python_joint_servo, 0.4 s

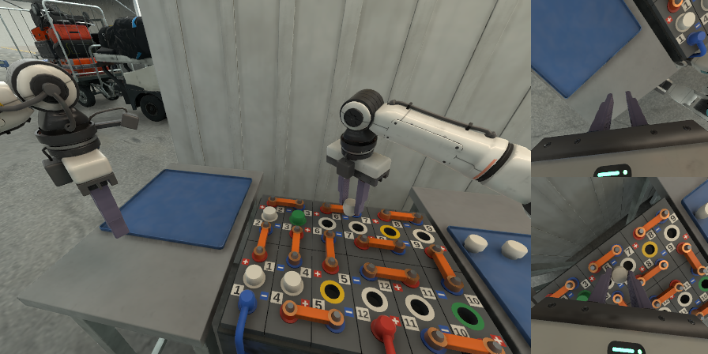R joints 88 39 -78 82 75 -104 102, 559 -291 97, 9 -19 -98, -89 -45 0, 37. L joints 98 43 -81 89 -85 105 -4, 500 242 151, 0 0 -100, -77 -64 0, 30. Torso joints 313. Base. Camera 158 -12 462, 83 -11 -54, -13 -99 0
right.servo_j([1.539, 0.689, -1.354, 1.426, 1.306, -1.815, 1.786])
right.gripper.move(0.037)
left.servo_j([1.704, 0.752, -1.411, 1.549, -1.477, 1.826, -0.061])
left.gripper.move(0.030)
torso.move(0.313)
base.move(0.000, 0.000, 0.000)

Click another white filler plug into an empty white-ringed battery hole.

right.servo_j([1.512, 0.557, -1.358, 1.357, 1.276, -1.800, 1.848])
right.gripper.move(0.027)
